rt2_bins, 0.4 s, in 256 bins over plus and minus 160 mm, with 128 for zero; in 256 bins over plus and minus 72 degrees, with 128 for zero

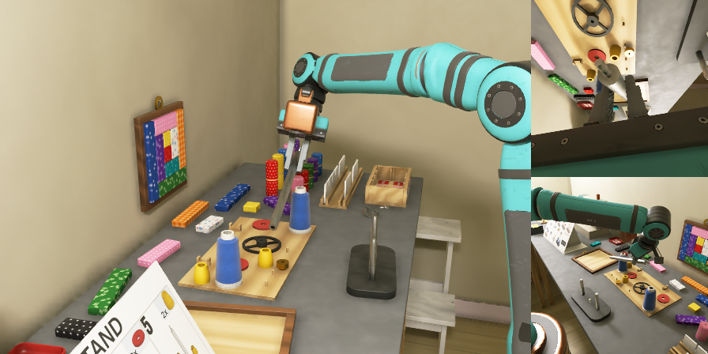R 668 -165 205, -6 50 -87, -91 -39 -15, 17. Base. Camera 31 866 572, 54 -78 -31, -82 -57 0

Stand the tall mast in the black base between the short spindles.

0 73 135 153 81 101 149 255 128 128 128
